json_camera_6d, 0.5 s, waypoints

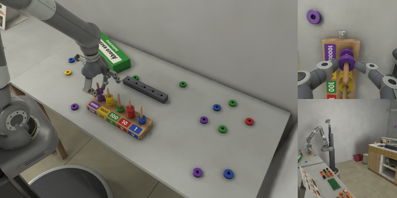R -223 -45 1112, 1 68 73, 58 -60 55, 28, tips 0 -28 175, 30 96 176, 0 23 177, -30 95 176. Base. Camera 880, -2 -68 -73
{"arm": {"position": [-0.223, -0.045, 1.112], "rotation": [-0.815, -0.416, 0.403, 0.579, -0.601, 0.550], "gripper": 0.028, "thumb": [0.000, -0.028, 0.175], "index": [0.030, 0.096, 0.176], "middle": [0.000, 0.023, 0.177], "ring": [-0.030, 0.095, 0.176]}, "base": [0.000, 0.000, 0.000]}

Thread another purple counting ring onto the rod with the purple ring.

{"arm": {"position": [-0.222, -0.025, 1.134], "rotation": [-0.815, -0.414, 0.405, 0.578, -0.607, 0.545], "gripper": 0.030, "thumb": [0.000, -0.030, 0.175], "index": [0.030, 0.095, 0.175], "middle": [0.000, 0.025, 0.177], "ring": [-0.030, 0.095, 0.176]}, "base": [0.000, 0.000, 0.000]}
